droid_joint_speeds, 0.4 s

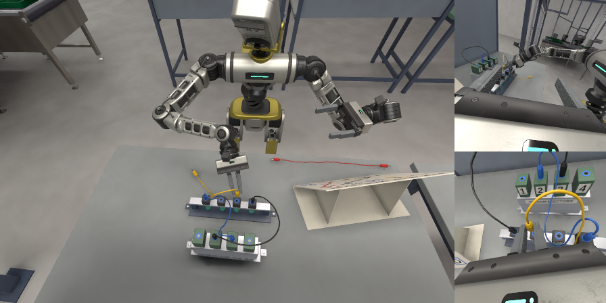R joints 72 35 -75 109 -144 69 60, 558 -65 169, 73 24 -64, 29 -96 -2, 15. L joints 18 39 23 117 -57 86 -37, 365 223 336, 20 -98 -7, -98 -20 -1, 110. Torso joints 466. Base. Camera 885 -36 842, -59 -10 -80, -10 99 -5

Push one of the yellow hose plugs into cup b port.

[-0.07, 0.00, -0.01, -0.04, -0.06, -0.06, -0.01, 1.00, 0.00, 0.00, 0.00, 0.00, 0.00, 0.00, 0.00, 0.00, -0.001, 0.000, 0.000, 0.000]
